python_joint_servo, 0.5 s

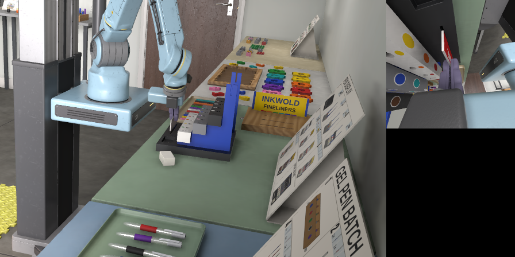R joints 49 32 8 126 4 44 20, 356 -209 64, -2 34 -94, -100 -5 0, 2. Torso joints 471. Base. Camera 667 -1574 494, -17 93 -31, 97 21 9
arm.servo_j([0.852, 0.553, 0.139, 2.192, 0.075, 0.774, 0.352])
arm.gripper.move(0.002)
torso.move(0.471)
base.move(0.000, 0.000, 0.000)

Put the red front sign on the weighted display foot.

arm.servo_j([0.849, 0.568, 0.140, 2.189, 0.081, 0.758, 0.353])
arm.gripper.move(0.000)
